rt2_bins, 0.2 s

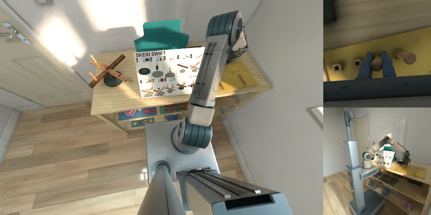R 592 -386 59, 37 -3 -93, -6 -100 1, 16. Base. Head -7 65. Camera -17 143 687, 41 -5 -91, -12 -99 0

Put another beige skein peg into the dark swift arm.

0 128 128 132 128 128 128 255 128 128 128 128 128
